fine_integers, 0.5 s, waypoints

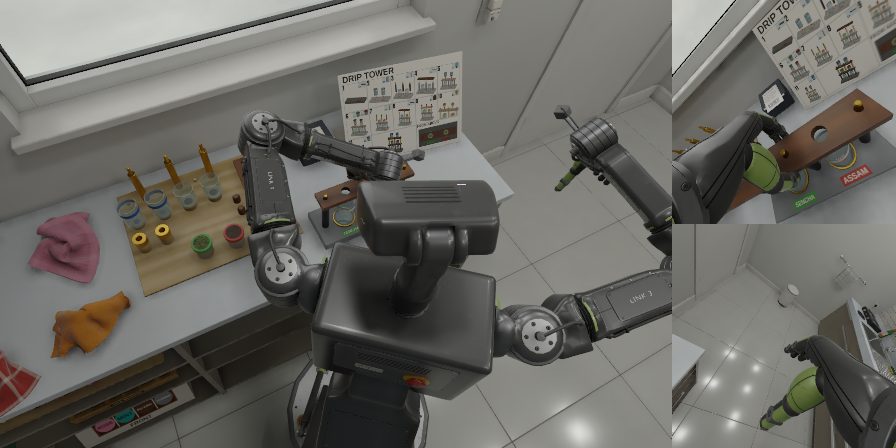R 489 -373 1134, -1 1 -100, 58 -82 -1, 96, tips 15 -12 123, 21 106 124, 4 106 125, -13 107 122, -28 104 102. L 477 132 969, 0 0 -100, -77 -63 0, 51, tips 15 -13 124, 23 -79 125, 6 -79 125, -10 -43 56, -22 -42 51. Base. Camera -262 68 1941, 51 10 -85, 23 -97 3
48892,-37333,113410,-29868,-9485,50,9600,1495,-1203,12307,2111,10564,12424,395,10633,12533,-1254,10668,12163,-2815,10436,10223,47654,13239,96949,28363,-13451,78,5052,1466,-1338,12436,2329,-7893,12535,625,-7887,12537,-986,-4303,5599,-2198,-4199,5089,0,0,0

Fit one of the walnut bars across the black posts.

48888,-37330,113414,-29881,-9489,54,9600,1492,-1200,12307,2113,10562,12425,393,10631,12533,-1256,10666,12164,-2816,10434,10224,47635,13191,96879,28358,-13450,97,5484,1473,-991,12438,2339,-8237,12558,627,-8221,12536,-1002,-4286,5587,-2164,-4200,5079,1,-22,0
